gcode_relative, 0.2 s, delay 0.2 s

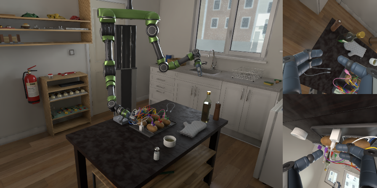R 579 -121 852, 24 75 -62, -93 -1 -37, 32, tips 0 -24 129, 12 21 130, -12 29 131. L 428 586 1143, 31 12 -94, 74 -65 16, 34, tips 0 27 129, 12 -25 131, -12 -25 131. Base. Camera 1840 -629 1549, -87 37 -32, 39 92 2

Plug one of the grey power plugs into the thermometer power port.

T1 G91 G1 X12.7 Y-33.1 Z8.2 A-3.9 B-2.3 C-4.6 S33.6
T1 M100 (index) 0.0 1.1 0.6
T1 M100 (middle) 0.0 -1.1 -0.2
T2 G91 G1 X-5.9 Y-9.7 Z-25.9 A5.0 B0.4 C-6.1 S34.7
